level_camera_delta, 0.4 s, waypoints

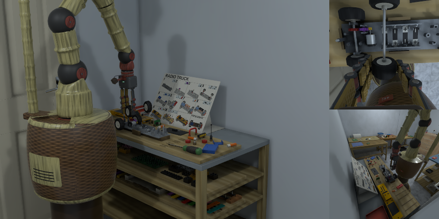R -187 554 2192, 2 100 3, 68 1 -73, 47. Camera 697, 0 25 97, 100 1 0

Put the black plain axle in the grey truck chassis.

R592518390500499498496
